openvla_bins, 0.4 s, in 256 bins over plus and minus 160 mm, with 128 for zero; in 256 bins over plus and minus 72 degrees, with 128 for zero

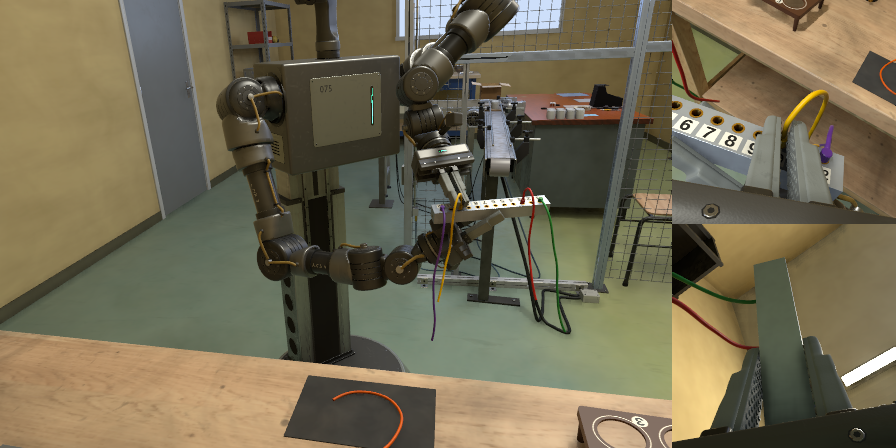R 305 -23 897, 79 -52 -33, -5 -59 81, 30. L 234 -44 878, 22 81 -54, -97 17 -15, 7. Camera 494, -5 -93 -36

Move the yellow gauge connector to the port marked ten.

128 128 128 128 128 128 0 128 118 121 128 127 128 0
